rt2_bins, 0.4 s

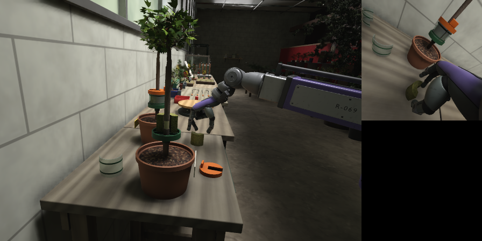R 654 -164 918, 0 4 -100, 100 -10 -1, 48, tips 13 11 122, 24 87 123, 7 62 123, -8 29 69, -17 30 60. Base. Camera 507 595 1180, 27 -92 -29, -95 -30 5

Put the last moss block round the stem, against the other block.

0 130 129 127 87 131 127 27 128 121 128 128 136 126 128 146 128 128 129 131 129 128 134 128 128 128
